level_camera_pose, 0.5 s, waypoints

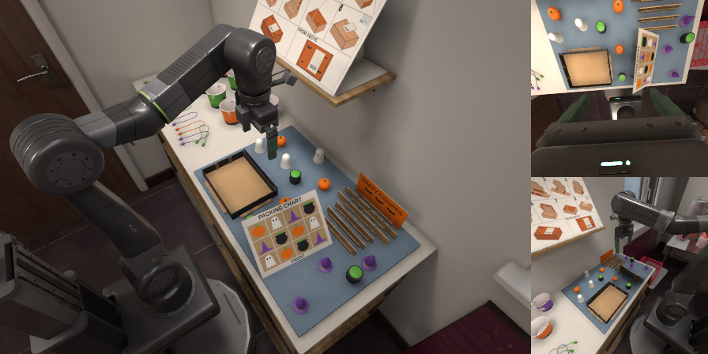R -39 505 530, 0 100 0, 54 0 -84, 110. Base. Camera 883, -3 78 63, 100 4 0
R490626382500600500554500416110 B500500500

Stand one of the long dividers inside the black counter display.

R504623377500600500570500429070
